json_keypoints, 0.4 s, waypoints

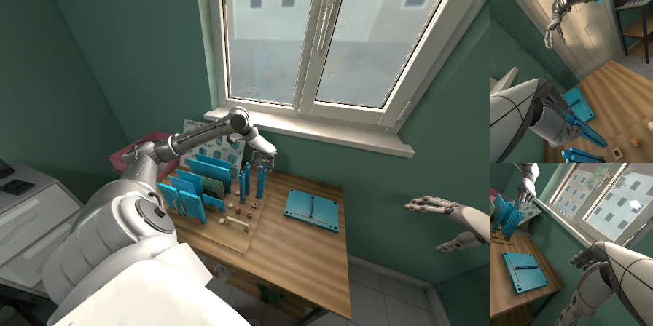R 643 -165 264, 23 35 -91, 50 75 42, 104, tips 9 -10 133, 25 112 135, 6 113 135, -11 113 131. L 542 333 253, 1 -3 -100, -34 94 -3, 5, tips 16 -36 134, 17 -66 135, 7 -48 68, -11 -47 60. Base. Head 42 39. Camera 118 58 703, 58 51 -64, 66 -75 0
{"right": {"points": [615.3, -207.7, 372.8, 612.2, -211.9, 237.9, 674.5, -118.7, 290.3], "thumb": [8.7, -10.1, 133.0], "index": [24.9, 112.4, 134.9], "middle": [6.5, 112.8, 135.3], "ring": [-11.4, 113.2, 131.3]}, "left": {"points": [541.1, 336.1, 372.5, 538.1, 344.5, 252.1, 546.6, 320.7, 252.9], "thumb": [16.1, -35.7, 133.9], "index": [16.7, -66.0, 135.2], "middle": [7.4, -48.4, 67.6], "ring": [-10.7, -47.0, 60.1]}, "base": [0.0, 0.0, 0.000], "head": [0.727, 0.687]}

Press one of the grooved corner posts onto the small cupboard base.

{"right": {"points": [616.3, -208.4, 372.0, 613.1, -212.5, 237.1, 675.4, -119.4, 289.5], "thumb": [8.8, -9.9, 133.1], "index": [24.9, 112.2, 134.9], "middle": [6.5, 112.7, 135.4], "ring": [-11.4, 113.0, 131.4]}, "left": {"points": [640.4, 228.8, 377.4, 638.4, 234.6, 257.2, 645.1, 215.8, 257.8], "thumb": [17.1, -52.7, 128.3], "index": [19.2, -49.1, 129.4], "middle": [7.4, -48.4, 67.5], "ring": [-10.7, -47.1, 60.2]}}
